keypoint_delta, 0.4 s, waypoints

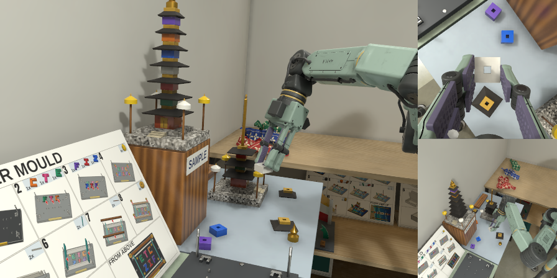R 153 234 890, -35 90 -26, -58 0 81, 31. Base. Camera 427, 1 21 98, 100 -5 0

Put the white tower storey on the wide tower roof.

R493424575459500546505499545 B500500500
